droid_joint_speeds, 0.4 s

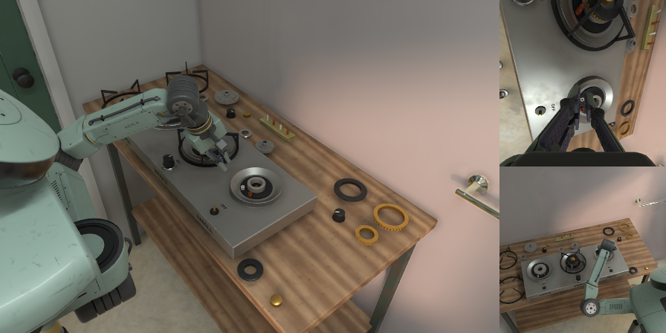R joints -87 94 57 122 -98 -97 -127, 630 171 159, 39 0 -92, 92 1 39, 8. Torso joints 610. Base. Camera 178 -513 840, 47 59 -65, 79 -62 1

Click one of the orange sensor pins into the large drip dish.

[0.00, 0.00, 0.00, 0.00, 0.00, 0.00, 0.00, 0.93, 0.000, 0.116, 0.173, 0.004]
